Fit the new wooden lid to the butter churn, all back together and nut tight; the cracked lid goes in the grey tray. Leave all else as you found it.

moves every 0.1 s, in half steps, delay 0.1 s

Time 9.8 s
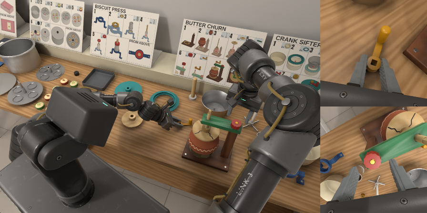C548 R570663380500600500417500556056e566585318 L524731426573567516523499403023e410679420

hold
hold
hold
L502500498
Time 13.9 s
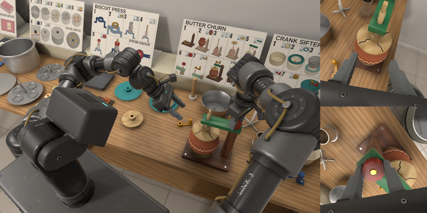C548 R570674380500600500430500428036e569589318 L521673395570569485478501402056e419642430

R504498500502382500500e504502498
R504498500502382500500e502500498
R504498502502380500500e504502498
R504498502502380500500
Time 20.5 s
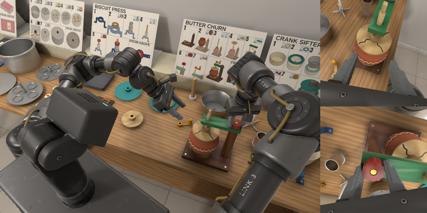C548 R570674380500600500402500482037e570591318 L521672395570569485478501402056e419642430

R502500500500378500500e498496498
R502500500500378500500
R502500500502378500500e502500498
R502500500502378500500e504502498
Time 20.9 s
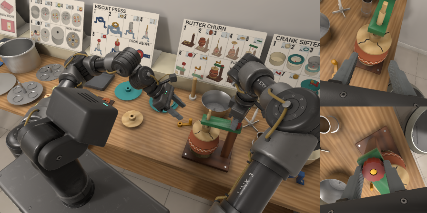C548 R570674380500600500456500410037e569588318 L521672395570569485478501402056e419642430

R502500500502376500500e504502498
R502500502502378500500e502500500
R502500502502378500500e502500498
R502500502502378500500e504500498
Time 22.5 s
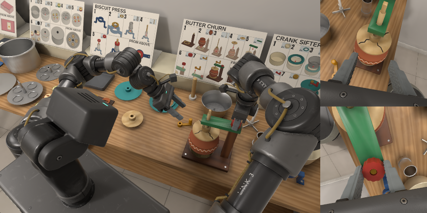C548 R571674380500600500535500594037e569589318 L521672395570569485478501402056e419642430

R500500502500446500500
R500500500500482500500
hold
hold
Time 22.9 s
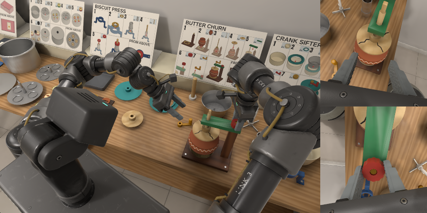C548 R571674380500600500501500600037e567587318 L521672395570569485478501402056e419642430

R500500500500500500510
hold
hold
hold
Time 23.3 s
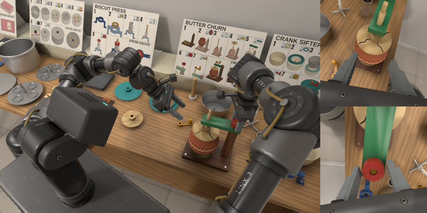C548 R571674380500600500501500600047e567587318 L521672395570569485478501402056e419642430

R500500500500508500500
R500500500500546500500
R500500500500590500500
R500500500500616500500
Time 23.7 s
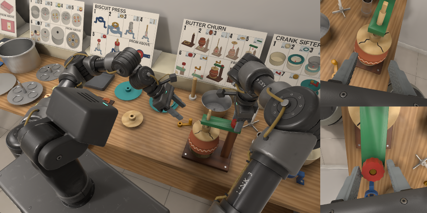C548 R571674380500600500520500598047e568588318 L521672395570569485478501402056e419642430

R500500500500622500500
R500500500500622500500e512518501
R500500500500622500500e508512500
R500500500500622500500e502502498
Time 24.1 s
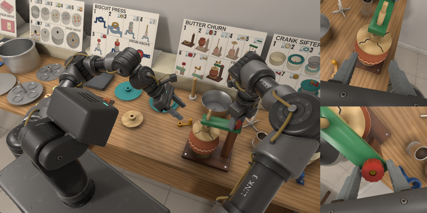C548 R571674380500600500591500542047e571593318 L521673395570569485478501402056e419642430

R500500500500622500500e502500498
R500498498500622500500e502498498
R500500500500622500500e502500498
R500500500500622500500e502502498
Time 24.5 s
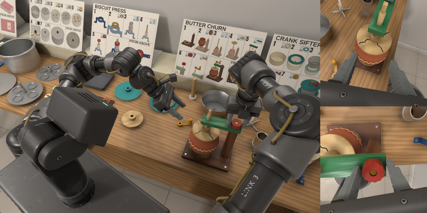C548 R571674380500600500595500470047e572593318 L521672395570569485478501402056e419642430

R500500500500620500500e500498498
R500500500500622502500e500500498
R500500498500624500500e500500498
R500500498500622500500e500500500
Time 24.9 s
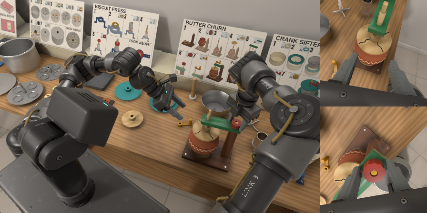C548 R571674380500600501542501409047e572592318 L521673395570569485478501402056e419642430

R500498500500622500500e498498500
R500500500500624502500e498496500
R498500500500622502500e496496502
R498500500500622500500
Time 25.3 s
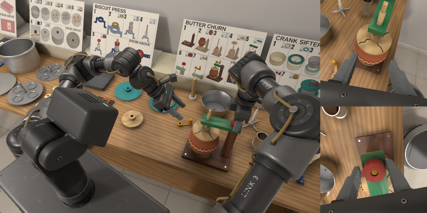C548 R571674380500600501452501412047e571592318 L521672395570569485478501402056e419642430

R500500500500622500500e498500502
R500500500500622500500e498500502
R500498498500620500500e496496500
R498500498500620502500e498500502
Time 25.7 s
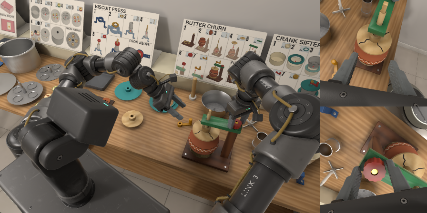C548 R571674380501600501405501468047e571592318 L521672395570569485478501402056e419642430

R500500498500614502500e500500500
R500500500500576502500
R500500500500534500500
hold
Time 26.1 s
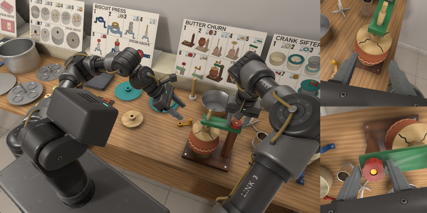C548 R571674380500600500405500530047e571593318 L521672395570569485478501402056e419642430

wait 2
R500500500500498500460
R502500500500498500460
R502500500500500500460
hold
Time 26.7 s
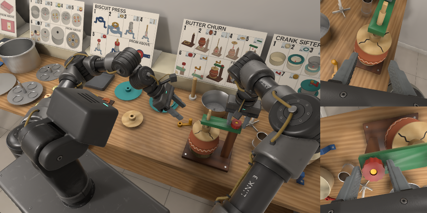C548 R571674380500600500405500531047e571593318 L521672395570569485478501402056e419642430

hold
hold
R500498498500500500463
hold
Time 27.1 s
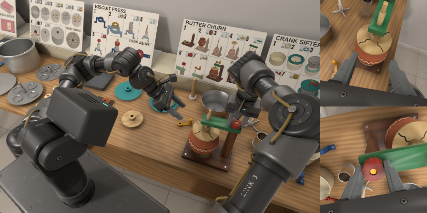C548 R571674380500600500405500531036e571593319 L521672395570569485478501402056e419642430

R500498498500474500500
R500498498500430500500
R500498498500394500500
R502498498500382500500e484474497
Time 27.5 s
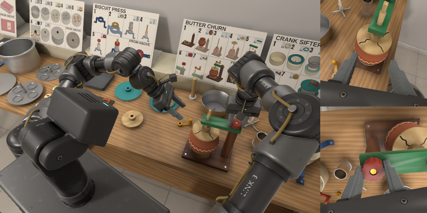C548 R570674380500600500401500512036e571592318 L521673395570569485478501402056e419642430

R502498498500378500500e488482497
R502498500500378498500e494490498
R502498500500378498500e500498498
R504498500500378500500e502500498
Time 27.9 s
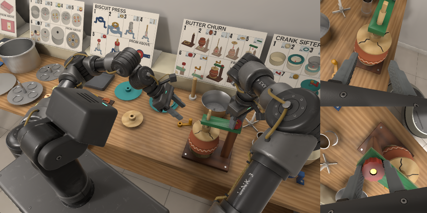C548 R570674380500600500424500435036e569589318 L521673395570569485478501402056e419642430

R504498500500378500500
R504498500502378500500e500498498
R504498500502378500500e504502498
R504498502502378500500e504502500
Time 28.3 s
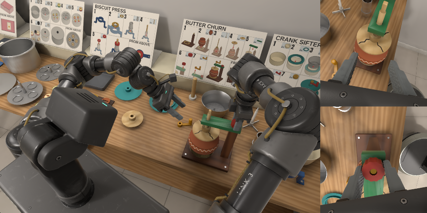C548 R570674380500600500497500400036e569588318 L521672395570569485478501402056e419642430

R504498502502376498500e500498500
R504498502502378498500e500500500
R504498502502378500500e502500498
R502498504502378500500e500498498
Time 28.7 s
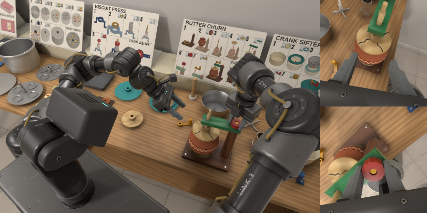C548 R570674380500600500572500431036e569589318 L521672395570569485478501402056e419642430

R502498504502376500500e500498500
R502498504502376500500e500500500
R502498504502378500500e502500498
R500498504502378500500e502500498
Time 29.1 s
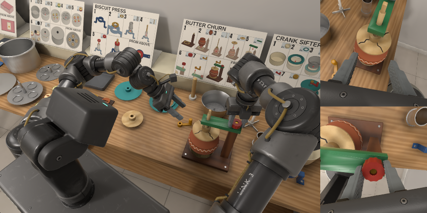C548 R570674380500600499600500507036e569588318 L521672395570569485478501402056e419642430

R500498504502376502500e502500498
R500498504502376502500e500498498
R500498502502378500500e500500500
R500498502500378500500
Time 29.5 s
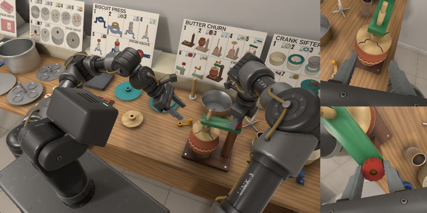C548 R571673380500600500562500579036e568588318 L521672395570569485478501402056e419642430

R498498502500402500500
R498498502500446500500
hold
hold
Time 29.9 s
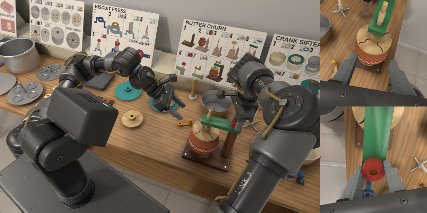C548 R571673380500600500502500600036e567587318 L521672395570569485478501402056e419642430

hold
R498498500500500500511
hold
hold
hold
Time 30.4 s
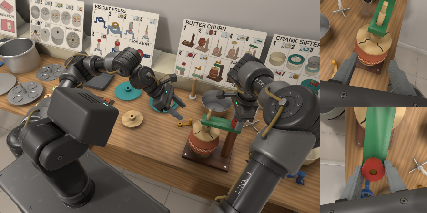C548 R571673380500600500501500600045e567587318 L521672395570569485478501402056e419642430

R500500500
hold
R502500500500526500500
R500500500500570500500
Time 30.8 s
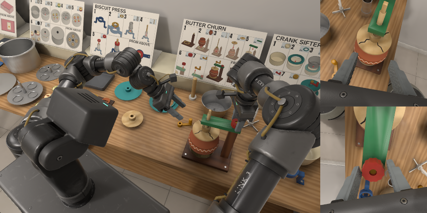C548 R571673380500600500502500600047e567587318 L521672395570569485478501402056e419642430

R500500500500606502500
R500502500500620502500
R502500500500622500500
R500500498500622500500e512514501
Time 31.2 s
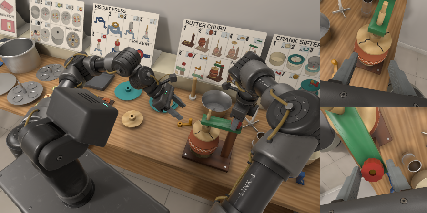C548 R571673380499600500566501575047e570590318 L521672395570569485478501402056e419642430

R498500500500622500500e506506500
R498500500500622500500e502502500
R500500500500622500500e500500500
R500500500500622500500e502500498
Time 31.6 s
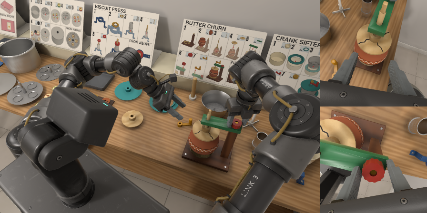C548 R571673380499600500600501502047e571592318 L521673395570569485478501402056e419642430

R500500500500624500500e500498498
R500500498500622500500e498496498
R500498498500622500500e500498500
R500498500500622500500e500500500
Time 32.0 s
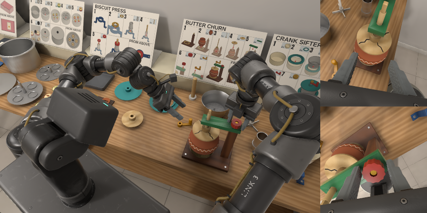C548 R571673380500600501568501427047e571592318 L521673395570569485478501402056e419642430

R500500500500624502500e500500500
R500502500500622502500e500500500
R500500500500622500500e498498500
R500498500500622500500e500502502
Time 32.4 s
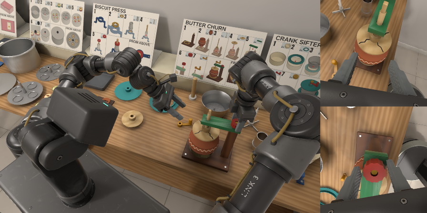C548 R571673380500600501491501400047e572592318 L521672395570569485478501402056e419642430

R498498498500622500500e498500502
R500500498500622502500e498498502
R500500498500622502500e498498502
R500500500500622502500e498500502
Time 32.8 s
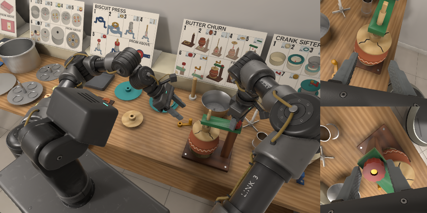C548 R571673380500600501415501448047e571592318 L521672395570569485478501402056e419642430

R500500500500622500500e498500502
R500500500500622500500e498500502
R500500500500598500500
R500500500500554500500
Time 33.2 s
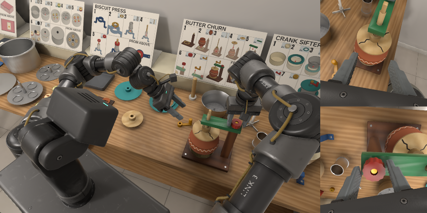C548 R571673380501600500402501517047e571592318 L521672395570569485478501402056e419642430

hold
hold
hold
R498500498500500502460
R500500498500500502460
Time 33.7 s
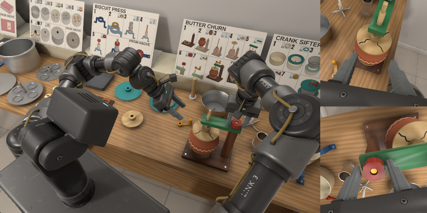C548 R571673380501600500405500531047e571593319 L521672395570569485478501402056e419642430

R500500500500500500460
hold
hold
hold
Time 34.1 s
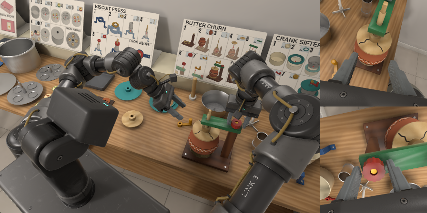C548 R571673380500600500405500531047e572593319 L521672395570569485478501402056e419642430

hold
R500500498500500500460
R500500498500500500490
R500500498500500500490
R500500498500492500490
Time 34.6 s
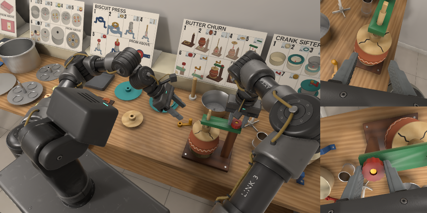C548 R571673380500600500405500531036e572593318 L521673395570569485478501402056e419642430

R500500500500454500500
R500498500500410500500e486478497
R500498500500384500500
R502498500500378500500
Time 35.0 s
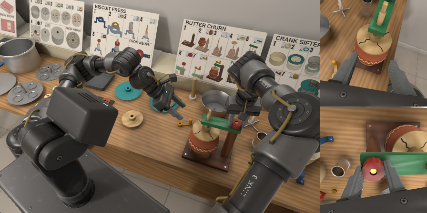C548 R570673380500600500400500502036e570591318 L521672395570569485478501402056e419642430

R502498500500376500500e492488497
R502498500500378498500e500498498
R502498500500378498500
R502498500500378500500e502500498
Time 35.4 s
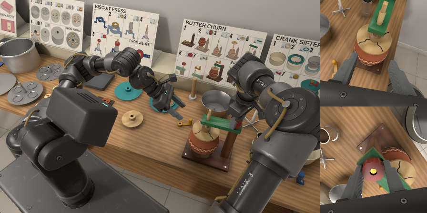C548 R570673380500600500431500428036e569588318 L521672395570569485478501402056e419642430

R504498500502378500500e504502498
R504498500502376500500e502500498
R504498502502378498500e500498498
R504498502502378498500e504502500
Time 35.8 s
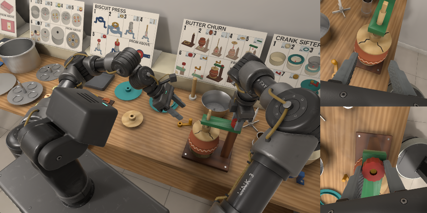C548 R570673380499600500518500402036e569588318 L521672395570569485478501402056e419642430

R504498502502378500500
R502498502502378500500e500498498
R502498502502378500500e504502498
R502498504502378500500
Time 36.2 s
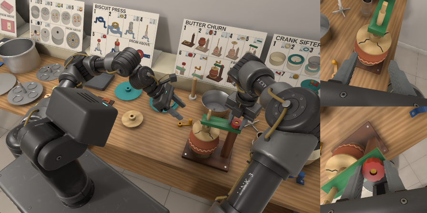C548 R570673380500600500585500447036e569588318 L521672395570569485478501402056e419642430

R502498504502378500500e500498498
R502498504502376500500e504504498 L500500500
R502498504502378500500
R500498502502378502500e502498498
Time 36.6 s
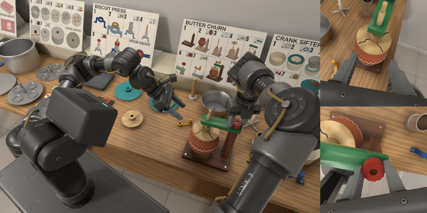C548 R570673380500600500598500517036e568588318 L521672395570569485478501402056e419642430

R500498502502378502500e504504500
R500498502502378500500e502502500
R500498502500376500500e498498500
R500498502500384500500
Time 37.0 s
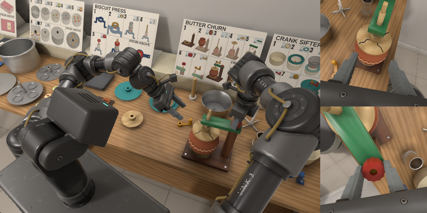C548 R571673380500600500544500590036e568588318 L521672395570569485478501402056e419642430

R500498502500424500500
R500500502500468500500
hold
hold
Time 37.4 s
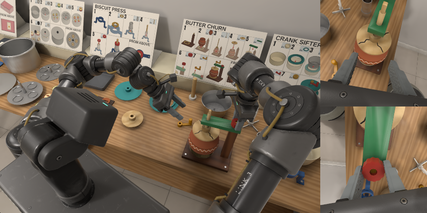C548 R571673380500600500501500600036e567587318 L521672395570569485478501402056e419642430

R500500500500500500510
hold
hold
R498500500
